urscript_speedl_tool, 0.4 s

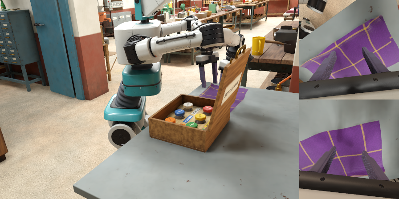R 363 477 1206, -9 99 8, -83 -3 -55, 77. L 305 476 1339, 9 99 -8, 83 -3 55, 77. Base. Camera 538, -2 38 92, 100 6 0

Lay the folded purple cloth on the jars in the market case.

speedl(in_tool([0.063, -0.116, -0.003, -0.07, -0.07, -0.90]), a=5) # right
rq_move(96) # right
speedl(in_tool([-0.038, -0.084, 0.009, -0.07, -0.06, -0.89]), a=5) # left
rq_move(95) # left
set_base([0.000, 0.000, 0.000])
